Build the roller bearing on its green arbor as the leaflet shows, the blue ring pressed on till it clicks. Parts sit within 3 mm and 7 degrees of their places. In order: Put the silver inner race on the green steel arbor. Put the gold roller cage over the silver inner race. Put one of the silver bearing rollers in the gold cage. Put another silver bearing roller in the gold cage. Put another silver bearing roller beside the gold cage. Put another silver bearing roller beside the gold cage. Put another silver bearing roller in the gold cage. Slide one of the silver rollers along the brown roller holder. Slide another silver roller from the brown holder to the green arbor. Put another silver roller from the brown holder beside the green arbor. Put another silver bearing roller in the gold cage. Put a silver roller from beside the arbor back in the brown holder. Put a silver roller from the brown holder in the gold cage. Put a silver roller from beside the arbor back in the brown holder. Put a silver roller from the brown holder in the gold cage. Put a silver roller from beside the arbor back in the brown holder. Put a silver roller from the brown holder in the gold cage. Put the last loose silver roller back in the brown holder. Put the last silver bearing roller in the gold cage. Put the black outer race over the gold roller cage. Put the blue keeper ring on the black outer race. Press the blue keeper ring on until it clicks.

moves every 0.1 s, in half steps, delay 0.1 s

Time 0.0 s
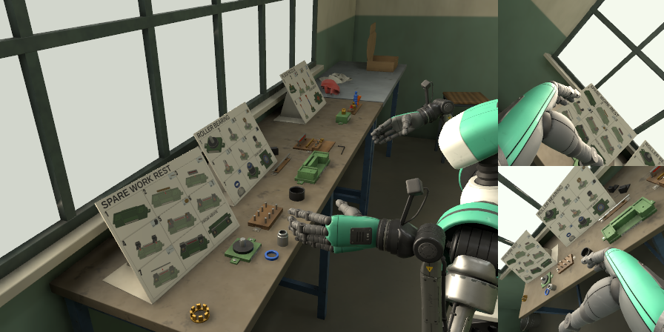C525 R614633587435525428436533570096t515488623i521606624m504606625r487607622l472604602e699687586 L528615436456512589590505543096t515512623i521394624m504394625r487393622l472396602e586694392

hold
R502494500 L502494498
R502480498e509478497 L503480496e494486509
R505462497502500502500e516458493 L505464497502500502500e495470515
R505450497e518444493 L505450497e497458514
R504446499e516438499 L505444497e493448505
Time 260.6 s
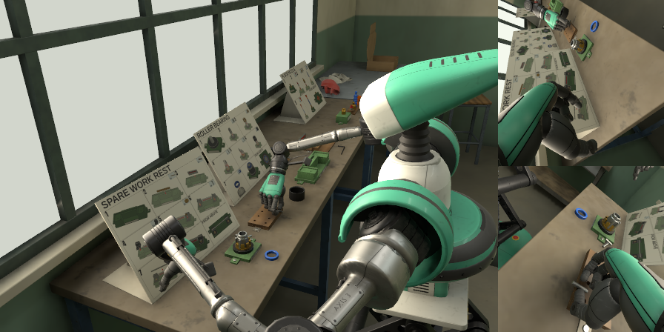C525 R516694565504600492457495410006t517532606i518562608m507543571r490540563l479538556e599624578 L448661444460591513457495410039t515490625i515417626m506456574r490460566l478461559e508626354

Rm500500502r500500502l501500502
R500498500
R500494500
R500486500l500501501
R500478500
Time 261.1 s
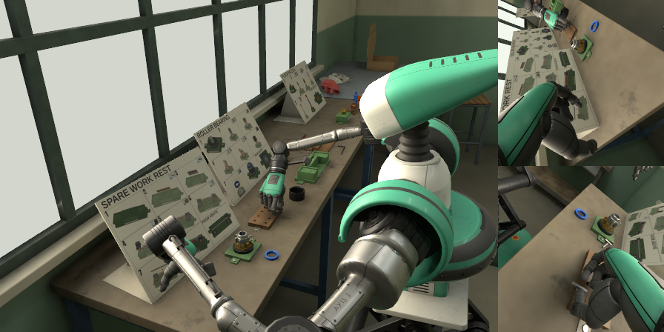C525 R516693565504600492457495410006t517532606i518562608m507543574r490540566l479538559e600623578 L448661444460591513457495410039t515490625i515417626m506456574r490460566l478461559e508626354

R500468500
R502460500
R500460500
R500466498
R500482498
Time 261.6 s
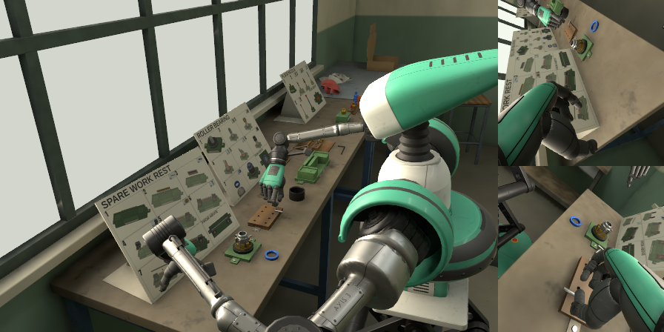C525 R516684565504600492457495410006t517532606i518562608m507543574r490540566l479539559e602621578 L448661444460591513457495410039t515490625i515417626m506456574r490460566l478461559e508626354

hold
R500498502
hold
hold
Rt501497505i499504506
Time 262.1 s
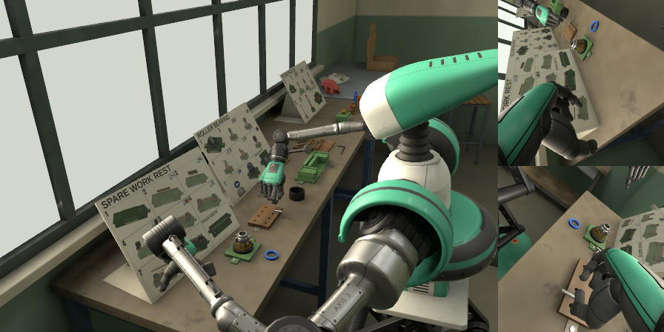C525 R516683565504600492457495410006t517532606i518562608m507543574r490540566l479539559e602621578 L448661444460591513457495410039t515490625i515417626m506456574r490460566l478461559e508626354

Rt501485514i497517515
Rt501469518i497533516
Rt499466511i499533508
Rt498474502i500523499
Rt497486498
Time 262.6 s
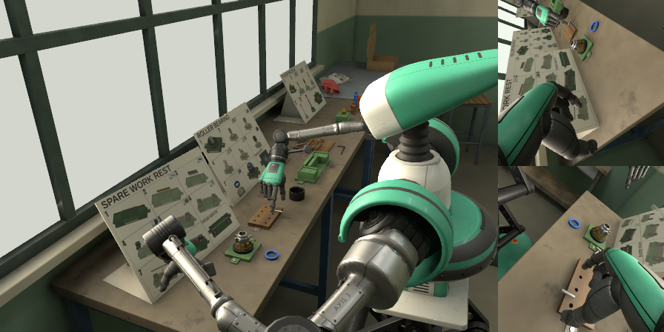C525 R516683565504600492457495410063t517495624i515602625m507543574r490540566l479539559e602621578 L448661444460591513457495410039t515490625i515417626m506456574r490460566l478461559e508626354

Ri500504499
Rt499497499
hold
Rt500499500
hold
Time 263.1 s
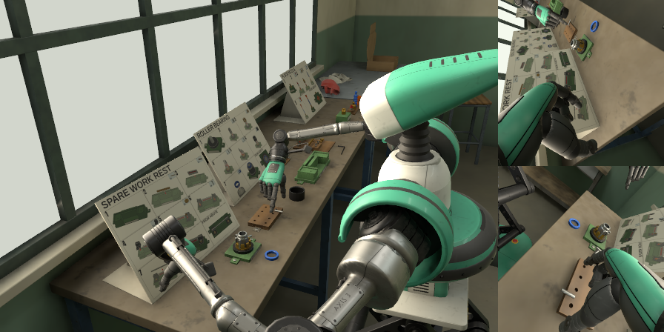C525 R516683565504600492457495410072t515488623i515606624m507543574r490540566l479539559e602621578 L448661444460591513457495410039t515490625i515417626m506456574r490460566l478461559e508626354

hold
R500500500498512498500t500507502i500498501e506494501
R502500500494526497500t500512502i500493502
R504500501489546496500i500489502
R506502499485562495500t500511500i500488501
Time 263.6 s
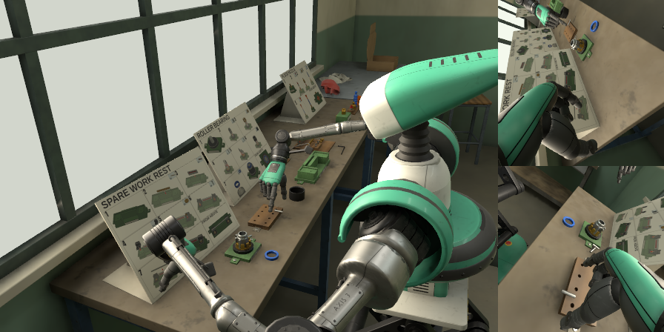C525 R516683565504599487441492420058t515498625i515598626m507543574r490540566l479539559e606620578 L448661444460591513457495410039t515490625i515417626m506456574r490460566l478461559e508626354

R506502499483574495500t500509500i500489500
R506500499481580492500t500509499i500490499
R506500501481580492500t500510500i500490500
R506502501481580494500t500510500i500489500
R506504499483578495500t500510500i500488500
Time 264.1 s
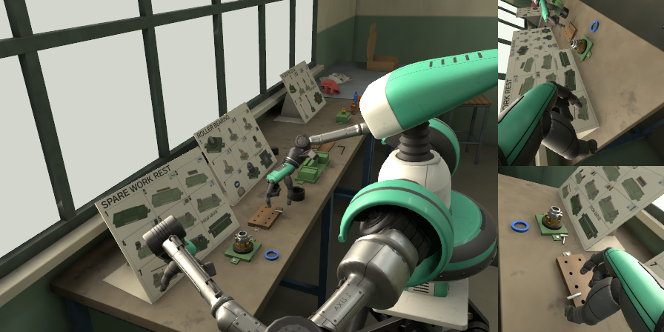C525 R517684565495595471403488479034t515513625i515580626m507543574r490540566l479539559e623618577 L448661444460591513457495410039t515490625i515417626m506456574r490460566l478461559e508626354

R508502499483574495500t500509500i500488500
R506500499484566497500t500509500i500488500
R506500499488558500500t500509500i500494500
R504502499490552500500t500509500i500494500
R504502501491552503500t500503499i500494499m500500499
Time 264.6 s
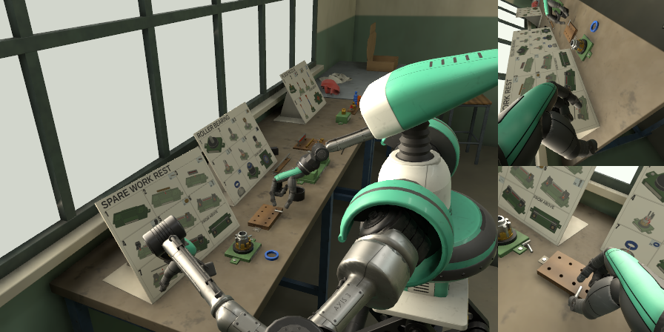C525 R519684564478591466407491536012t515527625i515566626m507543574r490540566l479539559e633616574 L448661444460591513457495410039t515490625i515417626m506456574r490460566l478461559e508626354

R504500499491552506500t500501500i500497500m499500500
R506500499492552509500t500502499i500498499
R506500499494554509500t500499500i500501500m500500501
R506500499494560513500t500501500i500499500
R505500497493568517500t500505499i501495499m500500498r500500499l500501499
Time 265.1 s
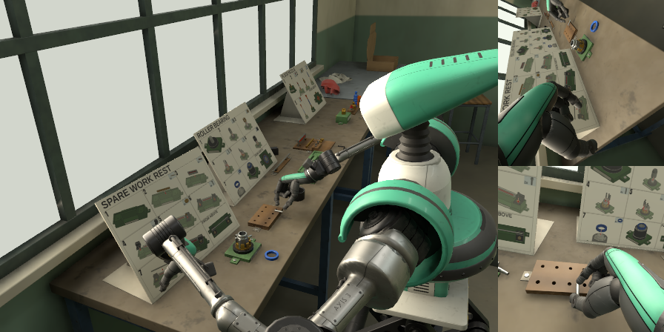C525 R520684564457587475436490576009t515529624i515562625m506543574r490540566l479539559e635616573 L448661444460591513457495410039t515490625i515417626m506456574r490460566l478461559e508626354

R507500495494574519500t501507498i501493498m500500497r500500497l501500497
R507498493494580519500t500501500i500503500m500500501r500500501l500500501e433524522
R505500493494582519500m500500502
R503500494494580519500r500500502l500500502
R505506493495572517500
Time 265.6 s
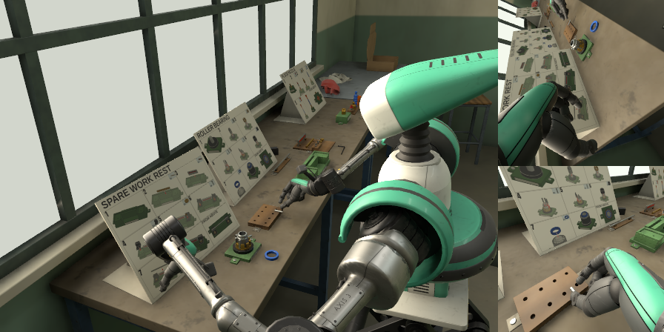C525 R520684563436577505495489599006t515532624i516562625m506543574r490540566l478539559e623620577 L448661444460591513457494410039t515490625i515417626m506456574r490460566l478461559e508626354

R503504494496562513500
R501506494496550509500e435554490
R499514494497534506500e466564484
R501524496498520502500e489558484
R500522498
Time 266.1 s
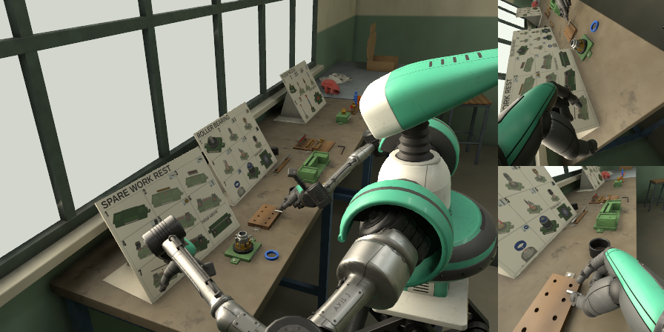C525 R521687563437571532540495591007t515531624i516563625m506543574r490540566l479539560e604636575 L448661444460591513457495410039t515490625i515417626m506456574r490460566l478461559e508626354

R500518498500502500500
hold
hold
hold
hold
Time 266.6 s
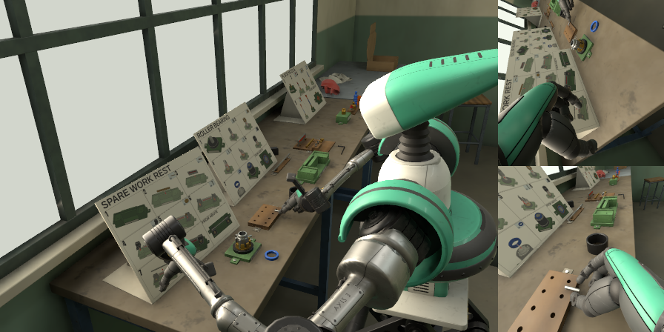C525 R521689562437571532541495591007t515531624i516563625m506543574r490540566l479539560e603637575 L448661444460591513457495410039t515490625i515417626m506456574r490460566l478461559e508626354

hold
R502504502500502502500
R502510502t500504499i500498499m500500499r500500499l500500499e505516495
R502512500t500501500i499500500m500501500r501500500l501500500e505518493
R502512500t500501500m500500499r501500500
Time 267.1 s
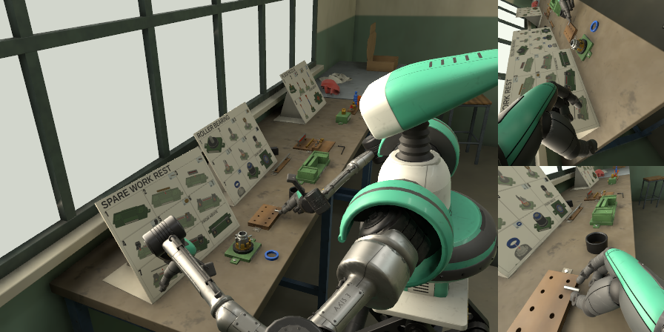C525 R521691563437571533542495591005t515533624i516562624m506544574r490540566l478539559e604639574 L448661444460591513457495410039t515490625i515417626m506456574r490460566l478461559e508626354

R500506500t500504499i500497499m500500498r500500498l500501499
Rt501505499i501495499m500500497r499500497l500500497
Rm500500497
Rt499496501i499503501m500500502r500500502l500500502
Rt499497501i499503501
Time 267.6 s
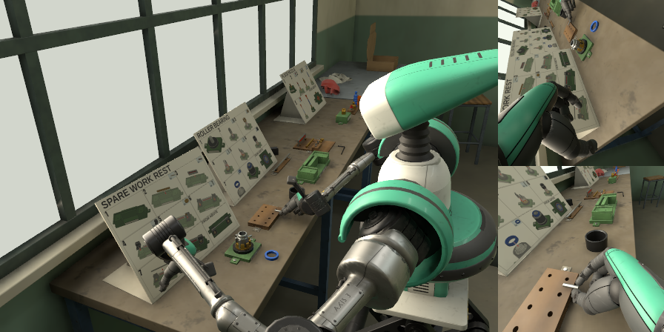C525 R521692563437570533542495591000t516536623i516559624m506544571r490540564l479539558e604640574 L448661444460591513457495410039t515490625i515417626m506456574r490460566l478461559e508626354

Rt500503500i500498500m500500501r500501500l500501500
Rt500499500i500501500m500500501r500500501l500500501
Rt500497501i500501501
hold
hold
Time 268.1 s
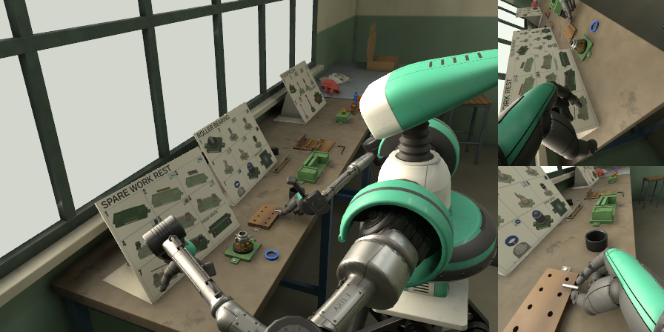C525 R521692563437570533542495591005t515533624i516562626m507544574r490540566l478539560e604640574 L448661444460591513457495410039t515490625i515417626m506456574r490460566l478461559e508626354

R500500500500502500500
Re501510496
hold
hold
R500498500502500500500
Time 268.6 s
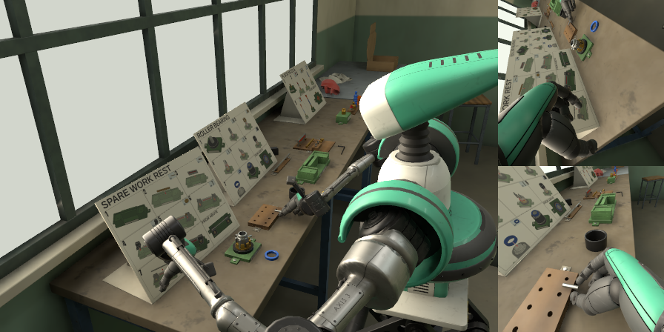C525 R521692563438571533543495590005t515532625i516561626m507544574r490540566l478539560e604641573 L448661444460591513457495410039t515490625i515417626m506456574r490460566l478461559e508626354

hold
hold
hold
hold
Rt500506500i500494500
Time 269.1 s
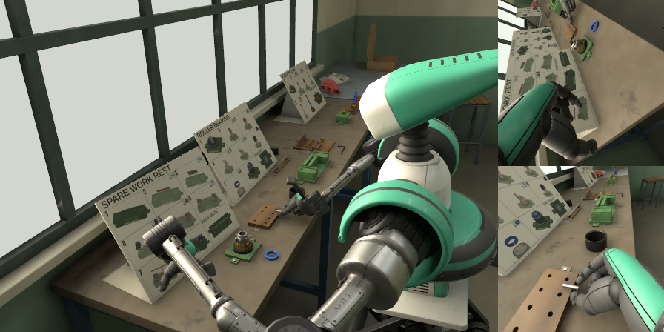C525 R521692563437570534543495590005t515532625i516561626m507544574r490540566l478539560e604641573 L448661444460591513457495410039t515490625i515417626m506456574r490460566l478461559e508626354

hold
Rt500506500i501493500
Rt500506500i501493500
Rt500504498i501495498r500500499l501500499
Rt501505498i501494498m500500497r500500497l501500497
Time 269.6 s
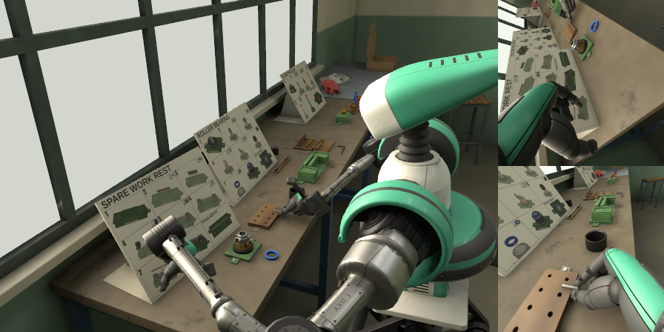C525 R521692563437570534543495590000t515537625i516555626m507544574r490540566l479539560e604641573 L448661444460591513457495410039t515490625i515417626m506456574r490460566l478461559e508626354

Ri501496498
Ri500498499m500500497r500500497l500500497
Rt501510498i500498499m500500497r500501498
Rt500508499i500497499r500501498l500501498
Rt500506500i500499500l500501499
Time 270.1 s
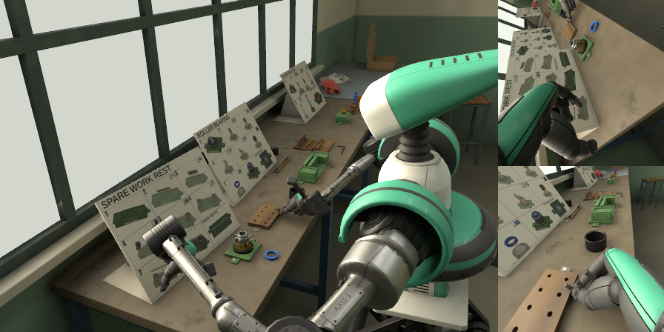C525 R521692563437570534543495590000t514540625i517549625m507544569r490541562l479540556e604641573 L448661444460591513457495410039t515490625i515417626m506456574r490460566l478461559e508626354

Rt501509498i501496498m500500501l500500501
Rm499500500l501500500
hold
Ri501494498m500500499l500500499
Rr500500499
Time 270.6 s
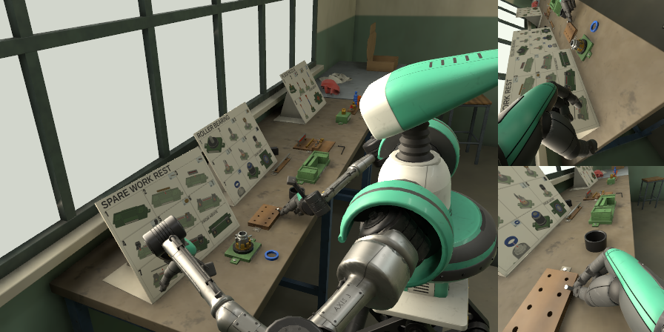C525 R521692563437570534543495590000t513543625i517551625m506544569r490541561l479540555e604641573 L448661444460591513457495410039t515490625i515417626m506456574r490460566l478461559e508626354

hold
R498498500
R498496500e507508497
R500494500e509510496
R500496500t503505499i500496499e507506497
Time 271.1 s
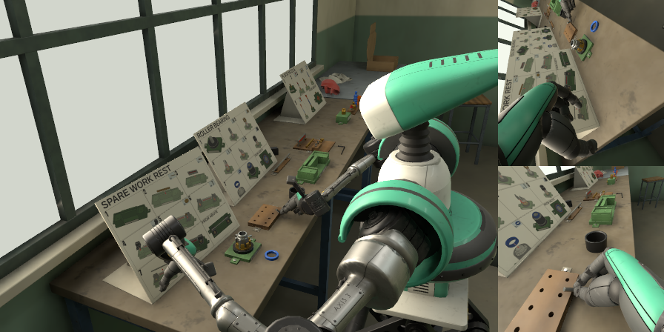C525 R521691563437570534543495590000t513543624i517550625m506544569r490541561l478540555e605642573 L448661444460591513457495410039t515490625i515417626m506456574r490460566l478461559e508626354

Re502502498
Rt503505499
Rt503504499i500497499m500500501r500500501l501500501
Rm500500502r500500502l501500502
Rt503504499m500500503r500500503
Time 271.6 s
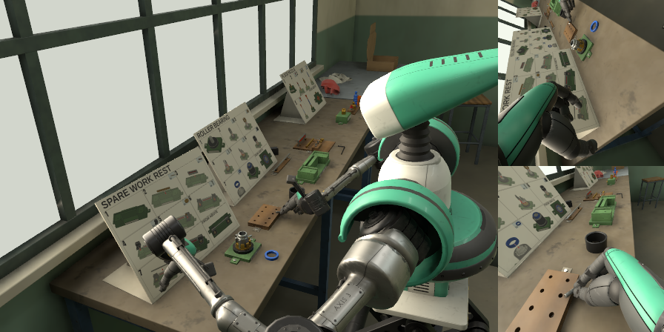C525 R521691563437570534543495590000t512541625i517551625m506544569r490541561l479540556e605643573 L448661444460591513457495410039t515490625i515417626m506456574r490460566l478461559e508626354

Rt503504499l500500502
Ri500499500m500500502r500500502
Rt503504499l500499501
R502500502t503502499i500499500m500500501
R501500504t503497500i499504501m500500501r500500501l500500501
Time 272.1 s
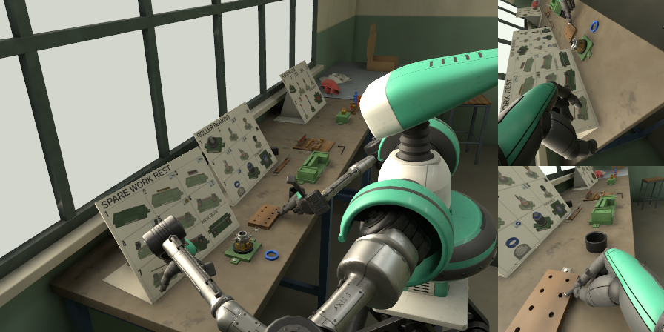C525 R521691563437570534543495590000t512541625i516552626m506544573r490541565l479539558e605643573 L448661444460591513457495410039t515490625i515417626m506456574r490460566l478461559e508626354

R501500506t503491500i499510501m500500502l500500501e509506497
R501500506t503490500i499511500r500500501l500500501e511510496
R503502507t501491499e511508498
Rt500496499e509506497
R501502504t500499500
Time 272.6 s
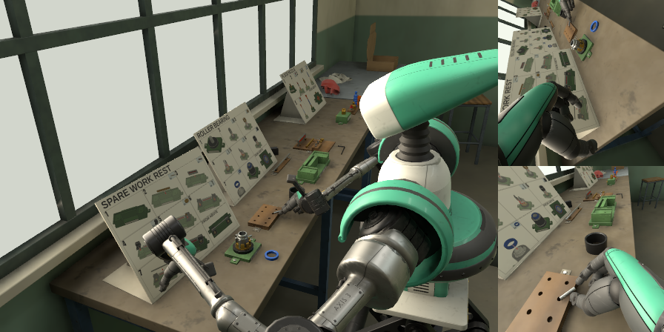C525 R522691564438570534543495590007t515530624i516561626m506544574r490541566l478539559e607644572 L448661444460591513457495410039t515490625i515417626m506456574r490460566l478461559e508626354

R501500504e509506497
R501500504e509508496
R500500502e507510495
R498498502e503508494
R498500502e503510496
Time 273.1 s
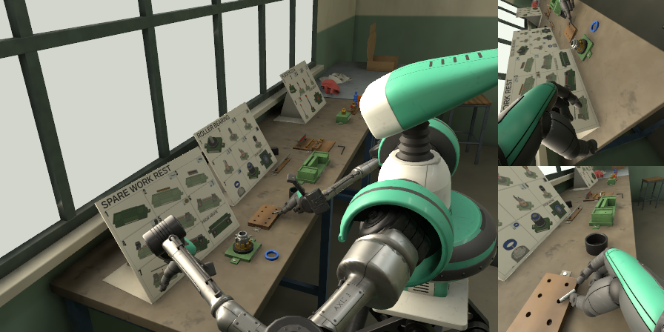C525 R522691565438570534543495590008t515530625i516563626m506544575r490541566l478539559e610646571 L448661444460591513457495410039t515490625i515417626m506456574r490460566l478461559e508626354

Re503508494
R498500500
R500500500
hold
hold
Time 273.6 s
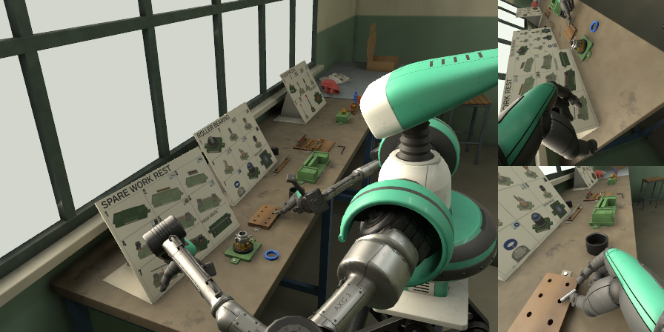C525 R521691565437570534543495590008t515530625i516563626m506544575r490541566l478539559e610647570 L448661444460591513457495410039t515490625i515417626m506456574r490460566l478461559e508626354

hold
hold
hold
R504496499
R509490497
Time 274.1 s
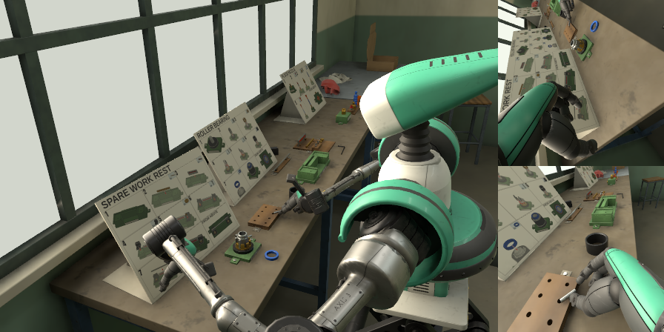C525 R522691565437570534543495590008t515530625i516563626m506544575r490541566l478539559e610647570 L448661444460591513457495410039t515490625i515417626m506456574r490460566l478461559e508626354

R509480496501496496500e510498502
R505472497499492492500e509494504
R498478500501486486500
R492486501500478480500
R490492500500474476500
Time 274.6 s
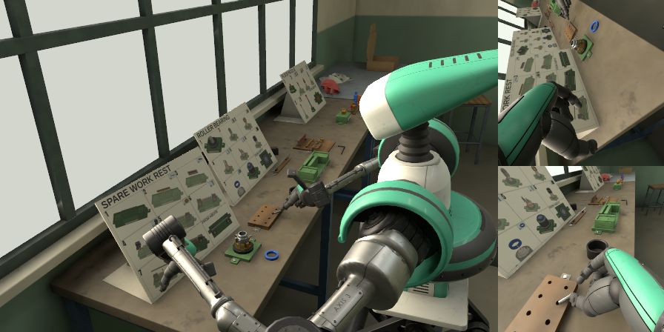C525 R522686565442576528533491594008t515530625i516563626m506544575r490541566l478539559e612644572 L448661444460591513457495410039t515490625i515417626m506456574r490460566l478461559e508626354

R489494502500474476500
R489494502500474476500
R490494500500474476500
R490494500500474476500
R489494502500474476500
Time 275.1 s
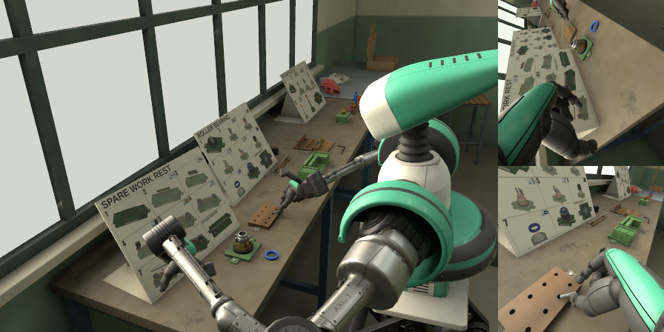C525 R520685564454587517510486599008t515530625i516563626m506544575r490541566l478539559e613640574 L448661444460591513457495410039t515490625i515417626m506456574r490460566l478461559e508626354

R489494502500476476500
R489494502500476476500
R490494500500474476500 L500500500
R490494500500474476500
R490496500500474476500
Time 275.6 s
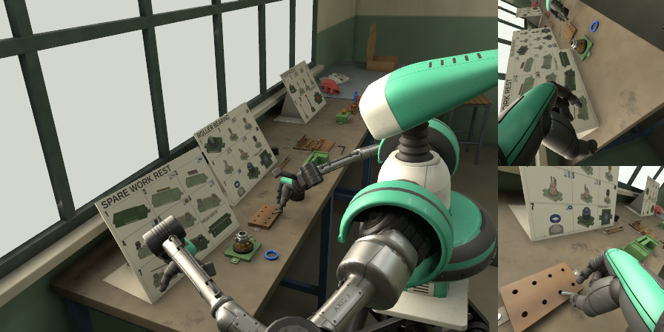C525 R518684564473596508481487597008t515530625i516563626m506544575r490541566l478539559e612637575 L448661444460591513457495410039t515490625i515417626m506456574r490460566l478461559e508627354

R490496500500474476500
R490496500500474476500
R490496500500476476500
R490496500500480478500
R492496501501484484500e485492503
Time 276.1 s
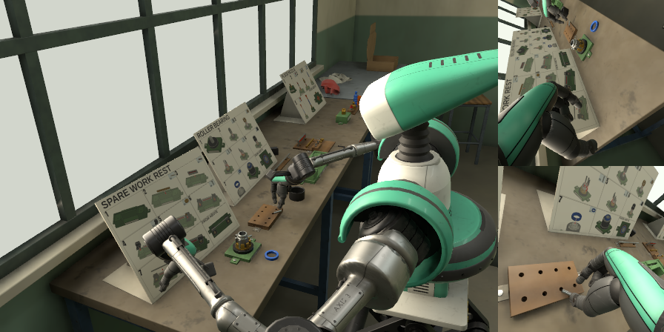C525 R516684564492600505459493591008t515530625i516563626m506544575r490541566l478539559e609636575 L448661444460591513457495410039t515490625i515417626m506456574r490460566l478461559e508627354

R496498499501490492500
R500498500501496496500
hold
hold
R500500500
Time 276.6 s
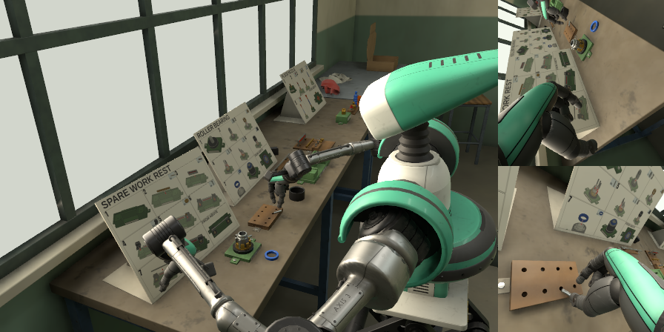C525 R515683564498600505453495588008t515530625i516563626m506544575r490541566l478539559e607635576 L448661444460591513457495410039t515490625i515417626m506456574r490460566l478461559e508627354

Rt500496501i499507501
Rt500483502i499521502
Rt500469501i499533500
Rt500465498i500533497
Rt500474496i501521496
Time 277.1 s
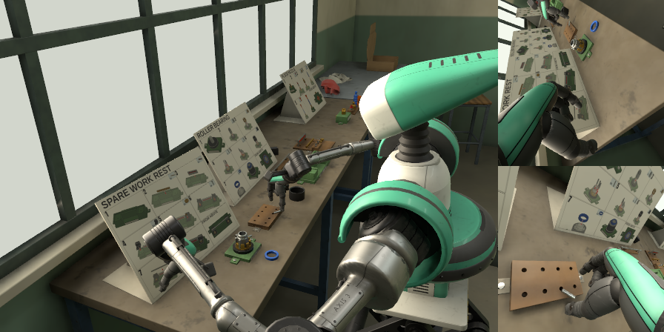C525 R515683564498600505453495588046t515507627i514591627m506544575r490541566l478539559e607635576 L448661444460591513457495410039t515490625i515417626m506456574r490460566l478461559e508627354

Rt500487497
hold
hold
R500500500500500502500t500503501i500498501
Rt500508501i500492501
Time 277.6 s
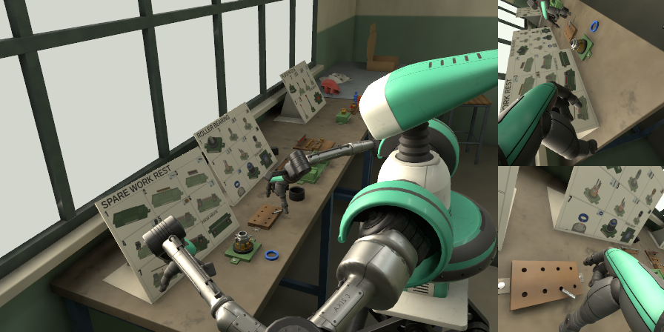C525 R515683564498600505453495588071t515488623i515605624m506544575r490541566l478539559e607635576 L448661444460591513457495410039t515490625i515417626m506456574r490460566l478461559e508627354

R500502500t500511501i500488501
R500506500t500512500i500489500
R500508500t500510497i500493498
R500508500t500510490i500492489
R500508498t501512483i501489482
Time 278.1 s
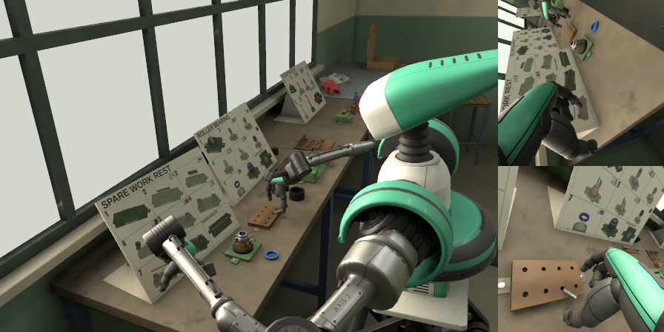C525 R515685564497600505453495588043t515507621i515586623m506544575r490541566l478539559e607635576 L448661444460591513457495410039t515490625i515417626m506456574r490460566l478461559e508627354

R500510498t501509486i501490485
R500512500t501510492i501490493
R500512500t501511497i501490498
R500514500t501510499i501488500
R500514500t501509500i501495500
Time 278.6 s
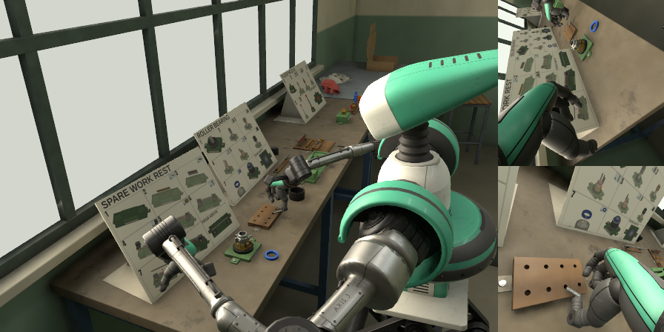C525 R515688564497600505453495588017t517524606i517568608m506544575r490541566l478539559e607636575 L448661444460591513457495410039t515490625i515417626m506456574r490460566l478461559e508627354

R500514500i500495500
R500514500t500504500i500496500
R502512500t499496499i500496499
R502510500t500505496i502489495m500500497r500500498l500500498
Rt500502500i500499500m499500500r500500501l501500500
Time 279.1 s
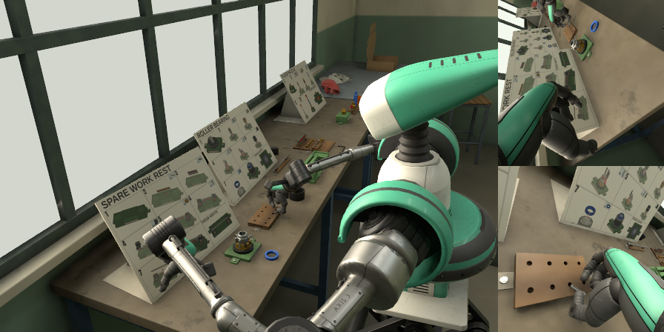C525 R515692564497600505453494588008t517529605i518560606m506544574r490541565l478539559e607637575 L448661444460591513457495410039t515490625i515417626m506456574r490460566l478461559e508627354

Ri499503502m500500501
Rl500500501
hold
hold
R500502500
R500508500
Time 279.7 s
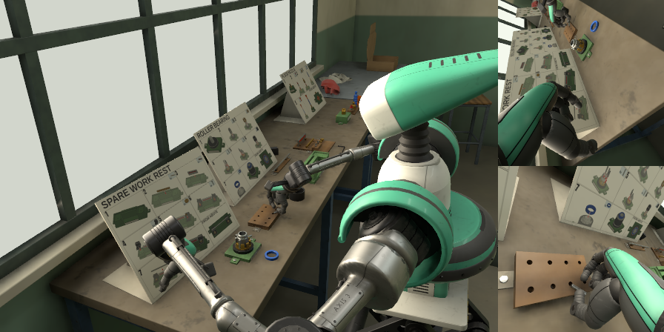C525 R515692564497600505453494588007t517531607i518562608m506544574r490541566l478539559e607638575 L448661444460591513457495410039t515490625i515417626m506456574r490460566l478461559e508627354

R500512498
R500512498
R500508498
R500506500
hold
